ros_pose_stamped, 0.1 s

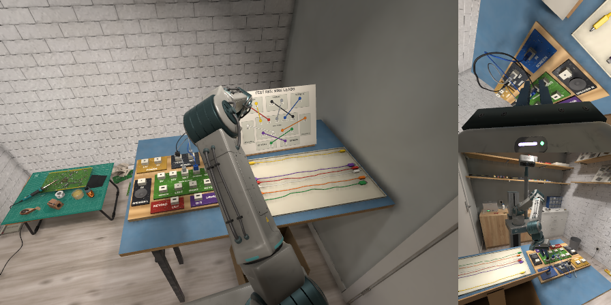R 701 -26 947, 13 36 -92, -74 -58 -33, 17. Base. Head -16 43. Camera 4 127 1549, 70 -20 -68, -28 -96 0
pose: {position: {x: 0.7005, y: -0.0265, z: 0.9471}, orientation: {x: -0.889, y: 0.414, z: 0.016, w: 0.195}}
gripper: {position: 0.0169}
base: {forward: 0.0000, left: 0.0000, turn_left: 0.000}
head: {pan: -0.281, tilt: 0.747}

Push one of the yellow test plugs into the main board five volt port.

pose: {position: {x: 0.6948, y: -0.0557, z: 0.9410}, orientation: {x: -0.856, y: 0.463, z: 0.068, w: 0.222}}
base: {forward: -0.0001, left: 0.0000, turn_left: 0.000}
